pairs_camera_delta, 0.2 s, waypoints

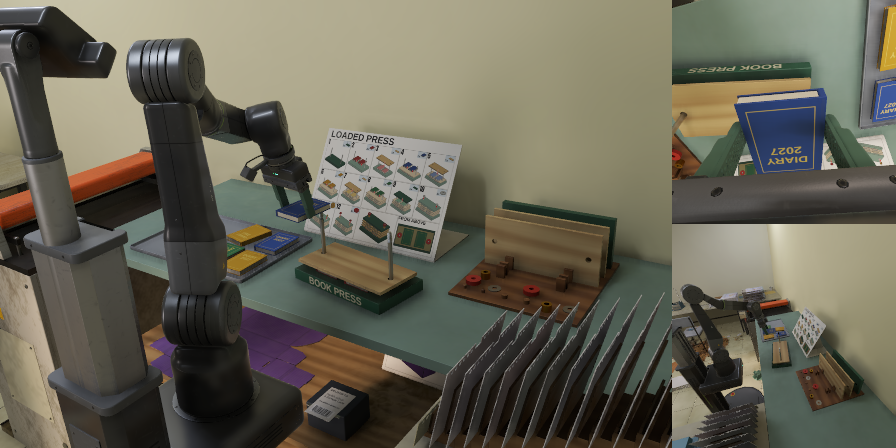R -88 -36 1542, 24 80 54, -72 -22 66, 73. Base. Camera 760, -7 -92 -39

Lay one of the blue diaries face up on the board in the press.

position x=+50 y=+3 z=-21 rotation rx=+0.1 ry=+0.9 rz=+0.4 grip=-10
